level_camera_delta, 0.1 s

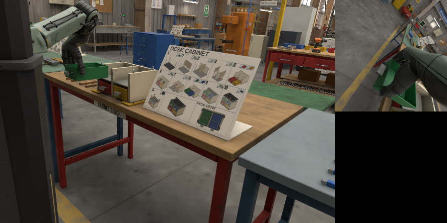R -388 229 1104, 8 99 10, -73 -1 68, 100, tips 20 -3 149, 27 116 150, 5 116 150, -16 116 146. Base. Camera 1233, 2 34 94, 100 -6 0

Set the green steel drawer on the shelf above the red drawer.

R501501500500500500485t500547497i499475502m501487500r500493501 B500500500
